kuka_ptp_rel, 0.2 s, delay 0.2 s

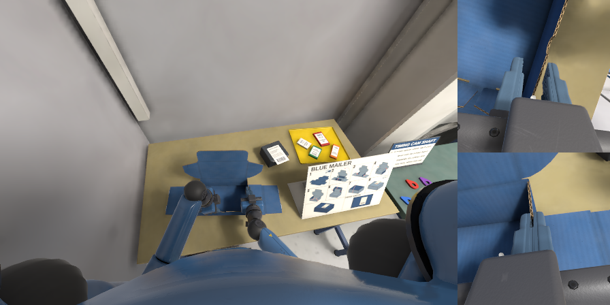R joints -31 -26 97 -69 -32 82, 420 -140 931, 89 -4 -45, -4 -100 0, 2. L joints -28 -10 115 13 -96 -58, 342 24 973, 2 -26 -97, -100 -4 -1, 25. Torso joints 845. Base. Head -6 56. Camera 101 -8 1759, 56 -6 -83, -10 -99 0

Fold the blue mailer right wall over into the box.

R: PTP_REL {A1 0.09, A2 -0.01, A3 -0.01, A4 0.00, A5 0.09, A6 -0.02}
R: GRIP(0.0)
L: PTP_REL {A1 2.27, A2 -2.00, A3 1.95, A4 -3.07, A5 4.27, A6 13.13}
L: GRIP(50.4)
